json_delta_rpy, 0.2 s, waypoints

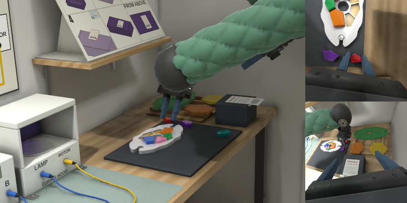R 496 -382 188, 77 24 -59, 21 -97 -11, 110. L 725 -225 30, 14 41 -90, 95 -32 0, 34. Camera 175 1313 578, 35 -89 -29, -93 -35 -4

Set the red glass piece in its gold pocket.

{"right": {"position": {"x": 0.2, "y": 0.0, "z": -0.2}}, "left": {"position": {"x": 0.2, "y": 0.4, "z": -0.7}, "rotation": {"roll": 0.0, "pitch": 0.1, "yaw": -0.2}, "grip": 0.00}}
